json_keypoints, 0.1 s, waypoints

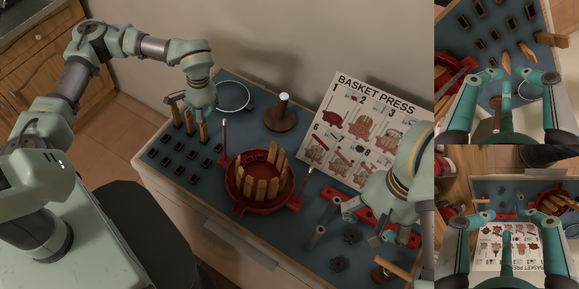R 488 -285 363, 0 0 -100, 23 97 0, 44, tips 0 -30 146, 26 15 146, -26 15 147. L 474 234 160, 0 0 -100, -29 96 0, 22, tips 0 27 146, 13 -8 147, -13 -8 147. Base. Camera 141 -289 990, 31 42 -85, 78 -63 -3
{"right": {"points": [487.5, -285.1, 483.0, 480.1, -316.3, 363.0, 495.1, -254.0, 363.0], "thumb": [0.0, -30.3, 146.2], "index": [25.8, 14.6, 146.3], "middle": [-26.1, 15.2, 146.8]}, "left": {"points": [473.9, 233.4, 279.8, 468.2, 254.1, 159.9, 480.4, 213.5, 159.8], "thumb": [0.0, 26.9, 146.4], "index": [13.0, -7.8, 146.8], "middle": [-13.3, -7.8, 146.7]}, "base": [0.0, 0.0, 0.000]}

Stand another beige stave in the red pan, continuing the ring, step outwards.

{"right": {"points": [487.4, -285.3, 483.0, 480.0, -316.5, 363.0, 495.0, -254.2, 363.0], "thumb": [0.0, -29.5, 145.7], "index": [25.5, 15.4, 146.0], "middle": [-26.3, 14.8, 146.1]}, "left": {"points": [474.0, 231.5, 276.7, 468.3, 252.1, 156.8, 480.4, 211.9, 156.6], "thumb": [0.0, 27.0, 146.4], "index": [13.1, -8.2, 146.8], "middle": [-13.4, -8.2, 146.7]}, "base": [0.0, -0.1, 0.000]}
